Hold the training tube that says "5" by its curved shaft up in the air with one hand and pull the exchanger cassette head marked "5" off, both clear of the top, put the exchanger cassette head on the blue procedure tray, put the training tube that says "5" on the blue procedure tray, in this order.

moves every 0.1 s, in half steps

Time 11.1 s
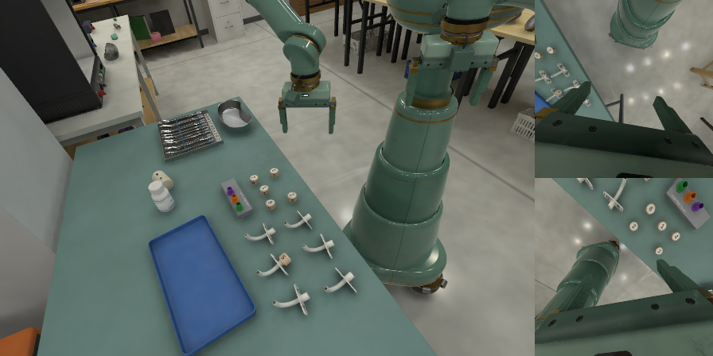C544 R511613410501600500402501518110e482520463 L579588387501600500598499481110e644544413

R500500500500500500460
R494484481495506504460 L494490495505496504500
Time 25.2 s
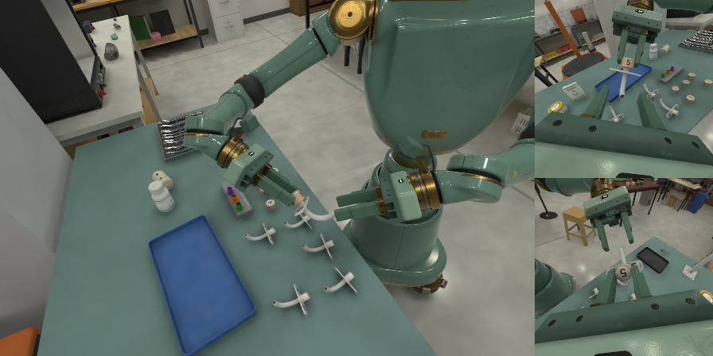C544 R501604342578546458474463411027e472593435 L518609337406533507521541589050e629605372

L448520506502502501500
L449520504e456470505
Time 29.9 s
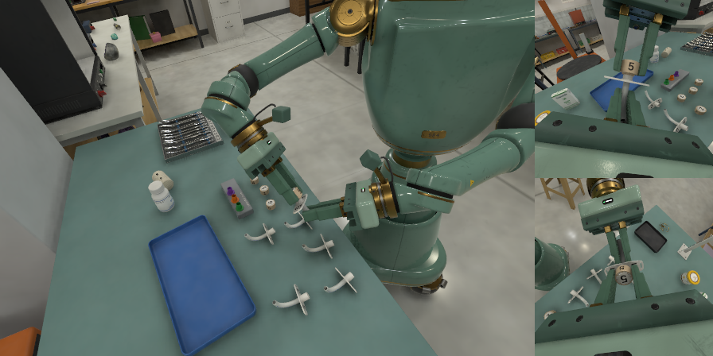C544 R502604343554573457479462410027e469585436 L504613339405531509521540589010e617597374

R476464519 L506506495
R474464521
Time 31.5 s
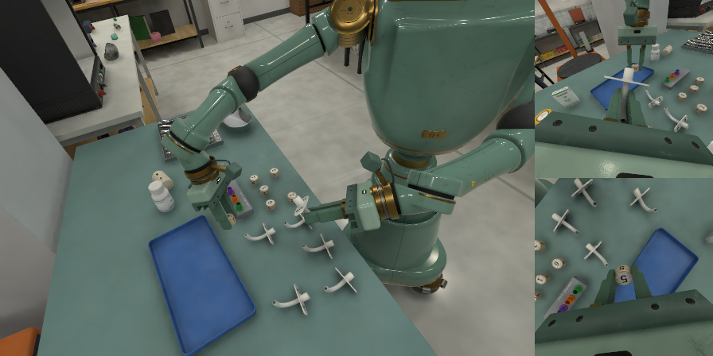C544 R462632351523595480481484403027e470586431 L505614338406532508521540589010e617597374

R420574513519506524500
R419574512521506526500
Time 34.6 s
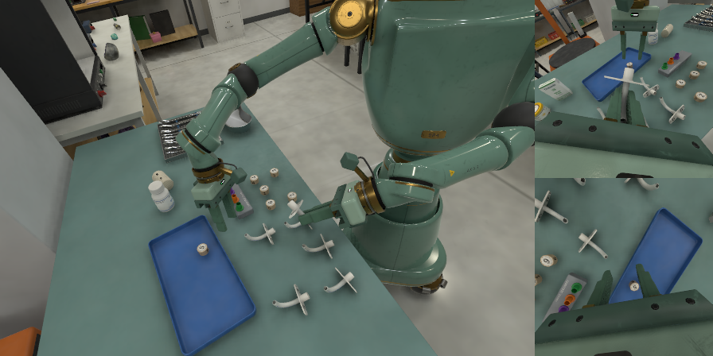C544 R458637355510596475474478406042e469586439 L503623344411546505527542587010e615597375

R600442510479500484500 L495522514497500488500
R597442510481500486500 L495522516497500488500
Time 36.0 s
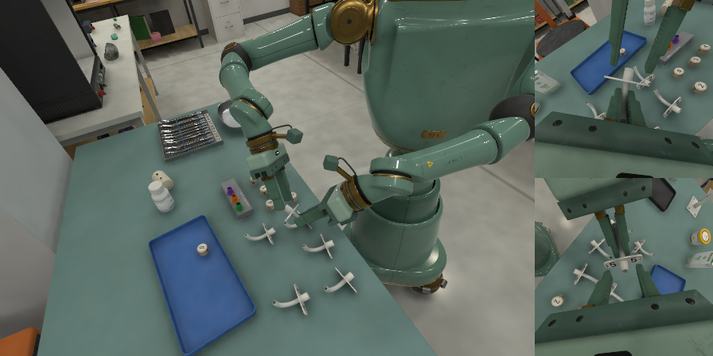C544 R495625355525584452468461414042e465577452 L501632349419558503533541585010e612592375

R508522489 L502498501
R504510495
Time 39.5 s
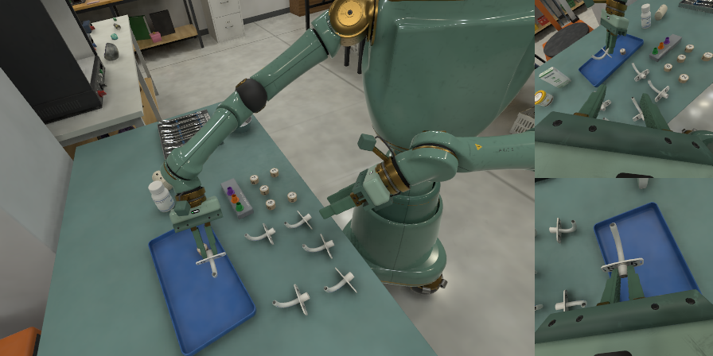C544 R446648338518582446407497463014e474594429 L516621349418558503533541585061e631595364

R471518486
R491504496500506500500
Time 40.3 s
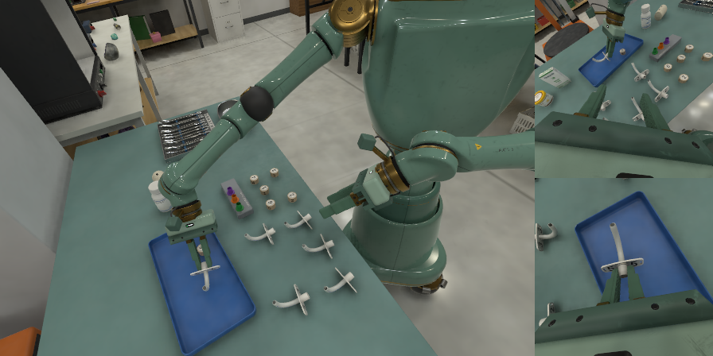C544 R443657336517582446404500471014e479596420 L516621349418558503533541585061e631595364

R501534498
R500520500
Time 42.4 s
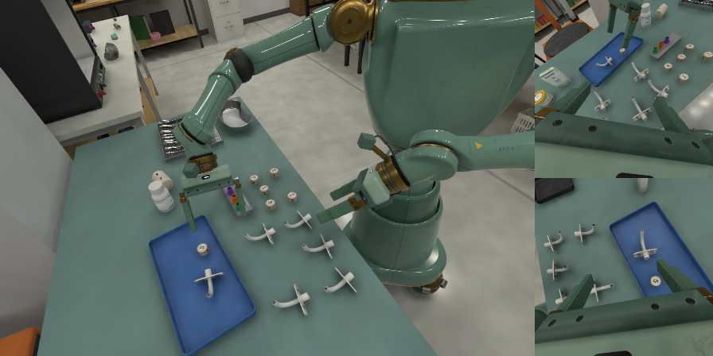C544 R455633351516582445404499471110e466580451 L516621349419558503533542585110e631595364

L500500500
hold
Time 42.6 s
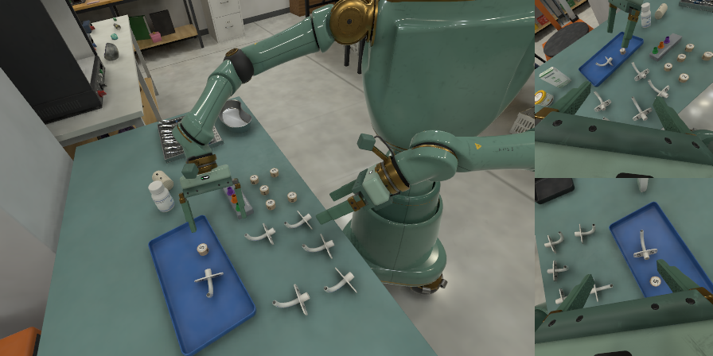C544 R455633351516582445404500471110e466580451 L516621349419558503533542585110e631595364

hold
hold
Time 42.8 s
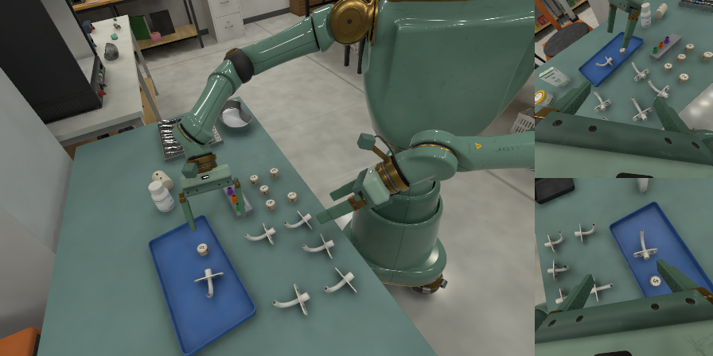C544 R455633352516582445404500471110e466580451 L516621349419558503533542585110e631595364

hold
hold
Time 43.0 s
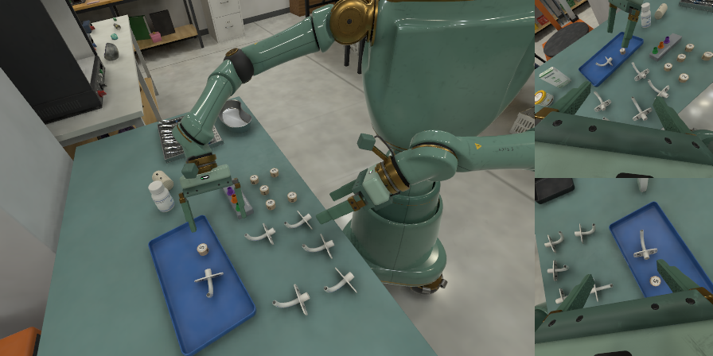C544 R455633352516582445404500471110e466580451 L516621349419558503533542585110e631595364

hold
hold
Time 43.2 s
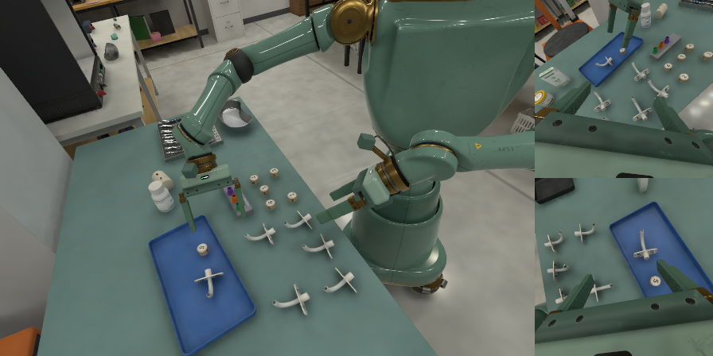C544 R455633352516582445404500471110e466580451 L516621349419558503533542585110e631595364

hold
hold
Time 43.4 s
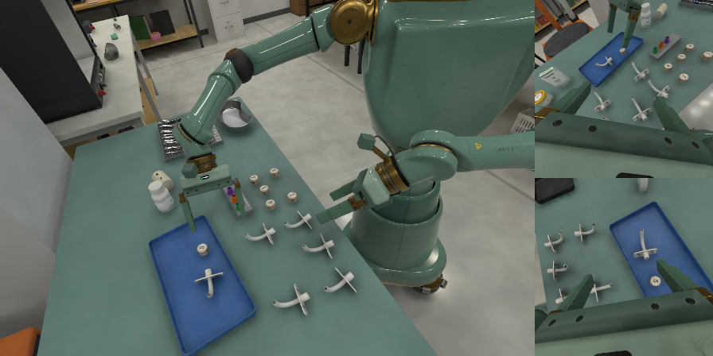C544 R455633352516582445404500471110e466580451 L516621349419558503533542585110e631595364

done
